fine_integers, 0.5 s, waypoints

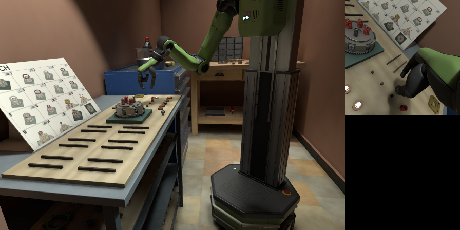R 535 -297 929, 0 0 -100, 87 -49 0, 13, tips 15 27 124, 15 66 125, 7 43 74, -10 40 66. Base. Camera 1108 610 1121, -59 -74 -31, -77 64 -5
53542,-29695,92907,27137,15780,37,1271,1490,2703,12400,1526,6647,12513,661,4300,7362,-995,4029,6581,0,0,0

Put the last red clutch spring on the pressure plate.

47402,-34562,89034,28679,12739,-73,1292,1489,2623,12428,1529,6537,12504,656,4311,7384,-992,4029,6591,1,0,-3
